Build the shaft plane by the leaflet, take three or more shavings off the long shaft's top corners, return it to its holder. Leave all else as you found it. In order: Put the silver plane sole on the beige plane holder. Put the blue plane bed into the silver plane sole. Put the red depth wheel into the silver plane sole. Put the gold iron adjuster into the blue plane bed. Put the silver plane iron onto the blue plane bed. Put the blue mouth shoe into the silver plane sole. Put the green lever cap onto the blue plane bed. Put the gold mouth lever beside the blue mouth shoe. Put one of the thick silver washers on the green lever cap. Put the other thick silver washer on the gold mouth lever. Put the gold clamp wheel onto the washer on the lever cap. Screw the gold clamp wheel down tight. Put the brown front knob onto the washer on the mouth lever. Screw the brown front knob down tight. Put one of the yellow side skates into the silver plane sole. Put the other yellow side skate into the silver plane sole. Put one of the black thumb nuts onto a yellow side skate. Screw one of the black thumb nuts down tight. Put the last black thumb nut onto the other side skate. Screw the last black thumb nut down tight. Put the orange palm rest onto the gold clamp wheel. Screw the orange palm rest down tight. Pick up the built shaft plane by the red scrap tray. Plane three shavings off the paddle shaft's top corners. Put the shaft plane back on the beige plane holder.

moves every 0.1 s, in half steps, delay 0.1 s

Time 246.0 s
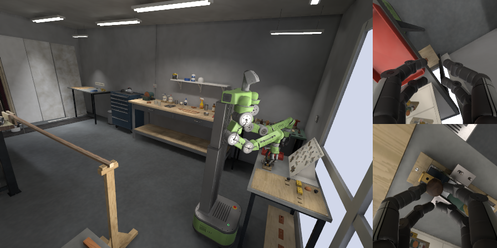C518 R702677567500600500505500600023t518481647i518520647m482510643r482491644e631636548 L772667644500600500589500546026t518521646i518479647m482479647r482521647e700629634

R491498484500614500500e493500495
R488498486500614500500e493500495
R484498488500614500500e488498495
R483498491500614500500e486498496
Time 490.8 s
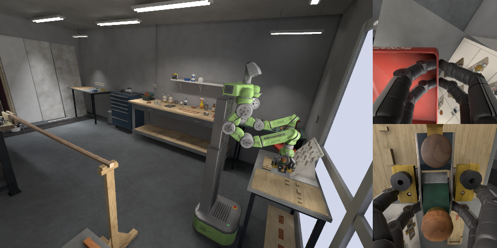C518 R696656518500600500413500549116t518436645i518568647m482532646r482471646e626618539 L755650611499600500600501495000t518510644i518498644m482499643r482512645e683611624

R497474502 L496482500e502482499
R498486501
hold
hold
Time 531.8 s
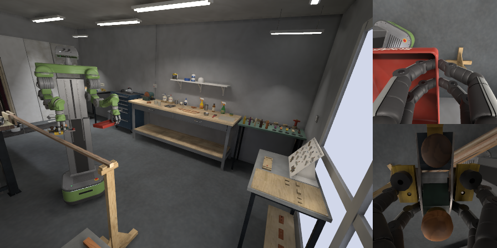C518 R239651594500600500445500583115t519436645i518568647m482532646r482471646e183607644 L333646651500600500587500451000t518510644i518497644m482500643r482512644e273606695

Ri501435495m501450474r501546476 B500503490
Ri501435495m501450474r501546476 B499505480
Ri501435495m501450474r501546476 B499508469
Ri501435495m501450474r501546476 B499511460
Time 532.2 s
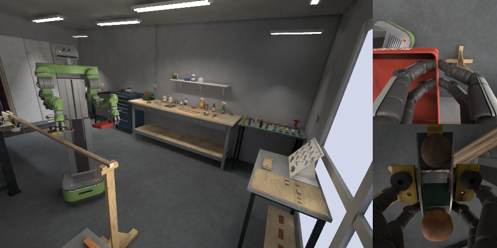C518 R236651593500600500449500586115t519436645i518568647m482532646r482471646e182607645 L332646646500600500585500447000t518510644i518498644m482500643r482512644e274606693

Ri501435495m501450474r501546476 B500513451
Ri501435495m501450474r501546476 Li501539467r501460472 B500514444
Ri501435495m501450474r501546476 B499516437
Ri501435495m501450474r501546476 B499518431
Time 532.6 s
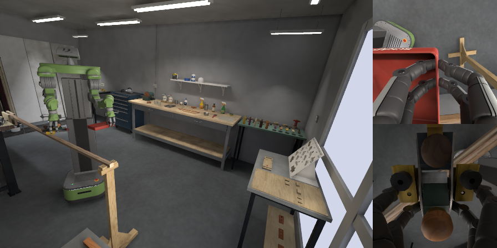C518 R224651592500600500463500593115t519436645i518568647m482532646r482471646e179607652 L327646630500600500576500435000t518510644i518498644m482500643r482512644e277606686

Ri501435495m501450474r501546476 B499519426
Ri501435495m501450474r501546476 B500520424
Ri501435495m501450474r501546476 B500521422
Ri501435495m501450474r501546476 B500521421
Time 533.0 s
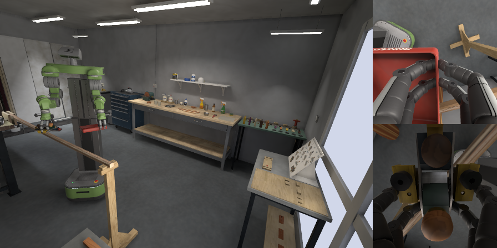C518 R207651595500600500485500599115t519436645i518568647m482532646r482471646e177607662 L316646608500600500559500419000t518510644i518498644m482500643r482512644e279606674

Ri501435495m501450474r501546476 B499520422
Ri501435495m501450474r501546476 B499519425
Ri501435495m501450474r501546476 B499519428
Ri501435495m501450474r501546476 B500518432
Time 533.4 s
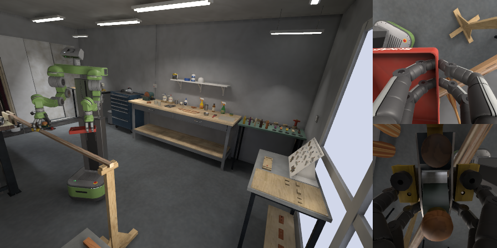C518 R190651601500600500508500600115t519436645i518568647m482532646r482471646e177607674 L299646589500600500538500408000t518510644i518498644m482500643r482512644e279606661

Ri501435495m501450474r501546476 B500516438
Ri501435495m501450474r501546476 B499514446
Ri501435495m501450474r501546476 B499512454
Ri501435495m501450474r501546476 B500510462
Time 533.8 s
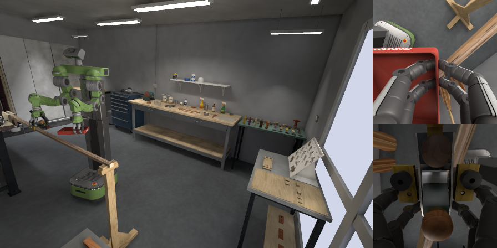C518 R179651609500600500526500597115t519436645i518568647m482532646r482471646e179607684 L284646577500600500521500402000t518510644i518498644m482500643r482512644e277606651

Ri501435495m501450474r501546476 B500507471
Rt499545498i501435495m501450474r501546476 B499504482
Ri502435495m501450474r501546476 B499502492
Ri502435495m501450474r501546476 B498502494
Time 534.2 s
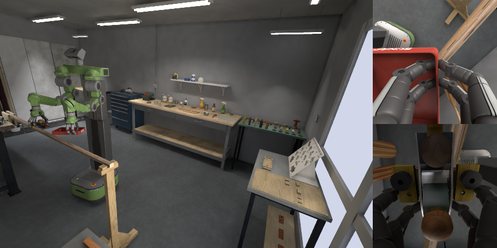C518 R174651613500600500534500594115t518436645i518568647m482532646r482471646e180607688 L276646572500600500513500401000t518510644i518498644m482500643r482512644e275606647

Ri502435495m501450474r501546476 B494505486
Ri502435495m501450474r501546476 B488510473
Ri502435495m501450474r501546476 B483514461
R507486508i502435495m501450474r501546476 B479517451
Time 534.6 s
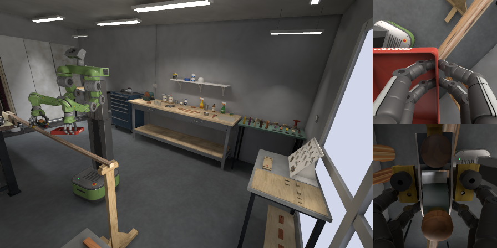C518 R172651618501600500539500592115t517436645i518568647m482532646r482471646e183607692 L271646572500600500508500400000t518510644i518498644m482500643r482512644e276606647

Ri501435495m501450474r501546476 B475521442
Ri501435495m501450474r501546476 B472524434
Ri501435495m501450474r501546476 B470526428
Ri501435495m501450474r501546476 B470527425
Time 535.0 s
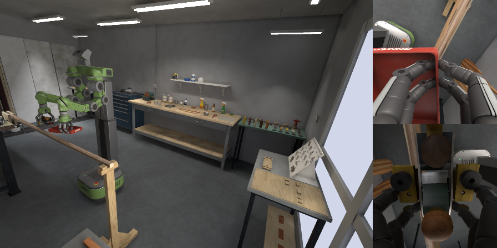C518 R171651639500600500555500583115t517436645i518568647m482532646r482471646e193607708 L260646575500600500489500401000t518510644i518498644m482500643r482512644e277606647

Ri501435495m501450474r501546476 B469528424
Ri501435495m501450474r501546476 B469528425
Ri501435495m501450474r501546476 B470527427
Ri501435495m501450474r501546476 B472525432
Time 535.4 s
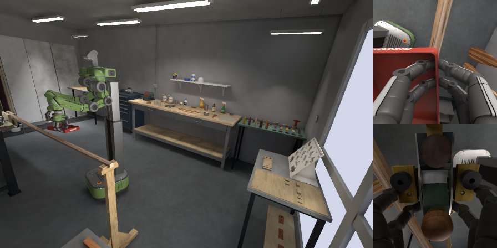C518 R174651664500600500573500568115t517436645i518568647m482532646r482471646e211607725 L246646581500600500466500406000t518510644i518498644m482500643r482512644e279606647

Ri501435495m501450474r501546476 B474522439
Ri501435495m501450474r501546476 B477518447
Ri501435495m501450474r501546476 B481515456
Ri501435495m501450474r501546476 B486512467
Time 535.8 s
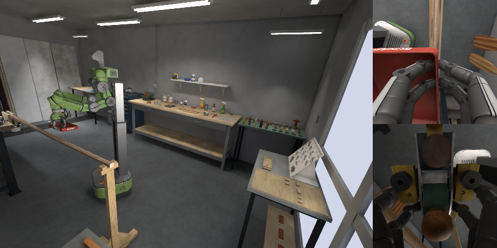C518 R180651682500600500584500554115t517436645i518568647m482532646r482471646e229607737 L237646588500600500450500413000t518510644i518498644m482500643r482512644e280606647

Ri501435495m501450474r501546476 B491507479
Ri501435495m501450474r501546476 B497503491
Ri501435495m501450474r501546476
Ri501435495m501450474r501546476
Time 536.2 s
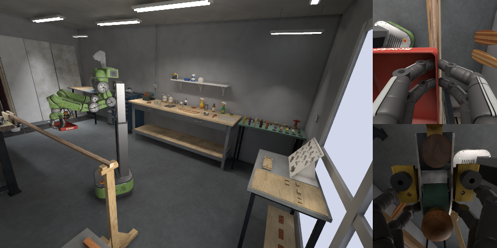C518 R183651687500600500587500549115t517436645i518568647m482532646r482471646e236607740 L234646590500600500445500416000t518510644i518498644m482500643r482512644e281606646

Ri501435495m501450474r501546476
Ri501435495m501450474r501546476
Ri501435495m501450474r501546476
Ri501435495m501450474r501546476
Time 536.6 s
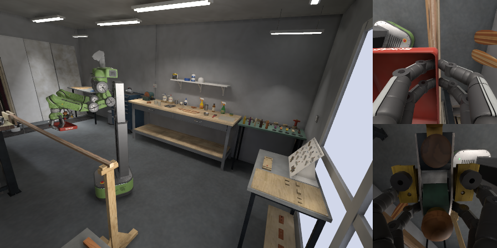C518 R182651687500600500587500550115t517436645i518568647m482532646r482471646e236607740 L233646590500600500446500416000t518510644i518498644m482500643r482512644e281606647

Ri501435495m501450474r501546476
Ri501435495m501450474r501546476
Ri501435495m501450474r501546476
R502498501t501545498i501435495m501450474r501546476
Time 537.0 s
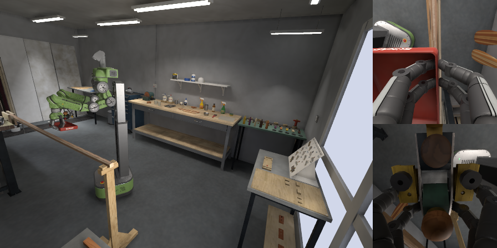C518 R182651687500600500587500550115t517436645i518568647m482532646r482471646e236607740 L234646590500600500446500416000t518510644i518498644m482500643r482512644e281606647

R503498502i501435495m501450474r501546476 E505500
Ri501435495m501450474r501546476 E521500
Rt500546497i500436495 E541500
E550500
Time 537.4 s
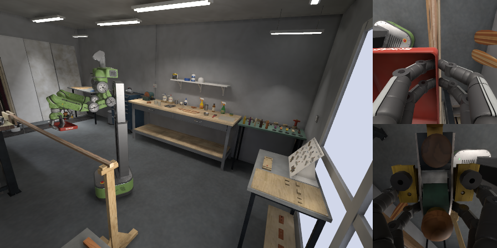C518 R182652687500600500587500550115t518436645i518568647m482532646r482471646e236608740 L233646590500600500446500416000t518510644i518498644m482500643r482512644e281606647

R503488502 E539500
hold
hold
hold
